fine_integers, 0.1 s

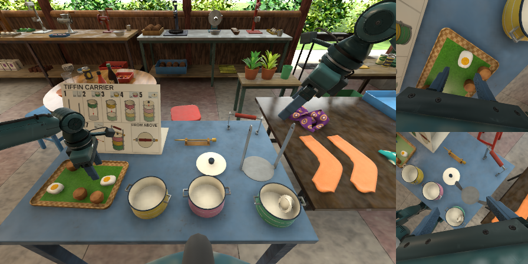R 508 -250 1150, 24 31 -92, 78 -63 -1, 110. L 488 357 902, -1 0 -100, -96 -28 1, 58. Base. Head 0 40. Camera 114 0 1385, 77 0 -64, 0 -100 0
50825,-24958,114972,-26305,-12532,-5299,11000,48788,35730,90179,25077,-18835,-199,5763,0,0,0,13,6983

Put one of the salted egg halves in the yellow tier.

50818,-24961,114971,-26315,-12530,-5301,11000,48737,35428,89827,24912,-19054,-200,5763,0,19,2,29,6977
